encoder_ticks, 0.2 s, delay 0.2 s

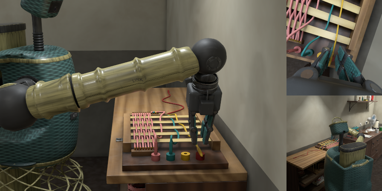R joints 111 54 84 77 -64 -102 -83, 801 -414 80, -9 26 -96, 94 34 0, 18. Torso joints 367. Base. Camera 925 -1334 432, -28 92 -26, 96 29 0
3312,2666,3008,2926,1317,882,1104,18,367,0,0,2048

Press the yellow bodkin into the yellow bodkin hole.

3387,2646,2911,3057,1069,888,1179,18,366,0,0,2048
